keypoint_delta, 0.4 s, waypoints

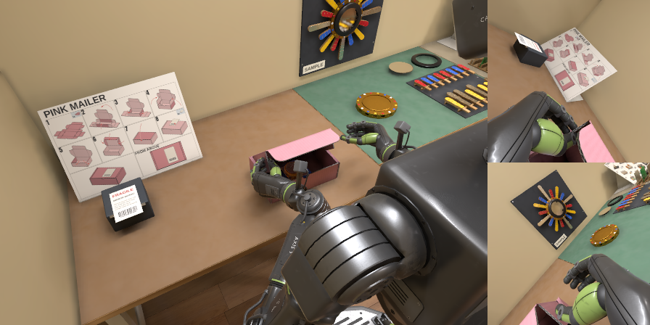R 259 633 749, -81 27 52, 55 4 84, 34, tips 15 22 125, 21 72 125, 4 71 125, -13 72 121, -28 74 109. L 11 656 669, 0 20 98, 99 -10 2, 0, tips 15 -38 125, 21 -53 125, 4 -53 125, -12 -51 122, -27 -50 109. Base. Camera 786, -5 70 71, 100 8 0

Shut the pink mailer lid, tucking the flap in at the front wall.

R460426597524582404476559428t500500500m500500500r500501500 L500502501497501500506500501t502481493i500505498m501507497r501506497l500499500 B500500500
